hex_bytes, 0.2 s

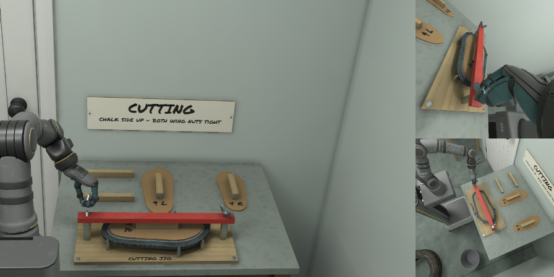R -250 967 1366, -1 100 0, 93 1 -36, 11, tips 13 27 104, 18 49 106, 4 51 105. Base. Camera 1095, 4 48 88, 100 -9 0

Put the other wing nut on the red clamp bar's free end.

7A785080F7FA80681CFFF800800800800800800800800800800800800
